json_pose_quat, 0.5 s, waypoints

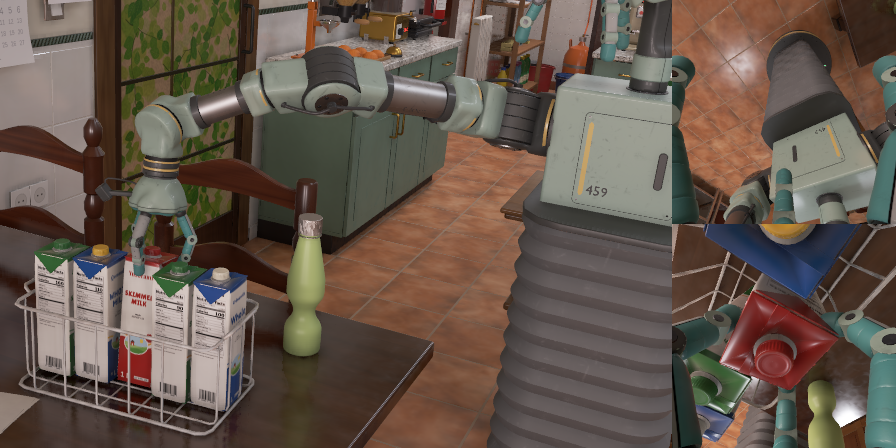R 436 -711 986, 14 2 -99, -99 -10 -14, 65, tips 0 -46 146, 31 22 146, -32 22 146. L 378 -72 1437, 0 0 -100, 0 -100 0, 142, tips 0 82 147, 71 -41 147, -71 -41 147. Camera 1591 101 1574, -87 -36 -34, -41 91 8
{"right": {"position": [0.436, -0.711, 0.986], "rotation": [0.053, -0.739, 0.670, -0.045], "gripper": 0.065, "thumb": [0.000, -0.046, 0.146], "index": [0.031, 0.022, 0.146], "middle": [-0.032, 0.022, 0.146]}, "left": {"position": [0.378, -0.072, 1.437], "rotation": [0.000, -1.000, -0.001, 0.001], "gripper": 0.142, "thumb": [0.000, 0.082, 0.147], "index": [0.071, -0.041, 0.147], "middle": [-0.071, -0.041, 0.147]}}

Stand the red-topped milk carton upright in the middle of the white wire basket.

{"right": {"position": [0.451, -0.708, 0.988], "rotation": [0.065, -0.739, 0.669, -0.056], "gripper": 0.052, "thumb": [0.000, -0.039, 0.146], "index": [0.030, 0.018, 0.145], "middle": [-0.030, 0.017, 0.146]}, "left": {"position": [0.378, -0.071, 1.437], "rotation": [-0.001, -1.000, -0.001, 0.001]}}
